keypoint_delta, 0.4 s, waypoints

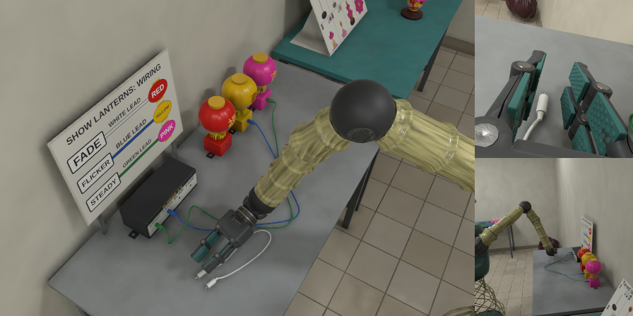R -79 1080 597, -69 32 -65, -68 0 73, 30. Base. Camera 1142, 1 75 66, 100 -1 0

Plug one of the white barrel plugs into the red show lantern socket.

R500535499504500498498500505 B500500500
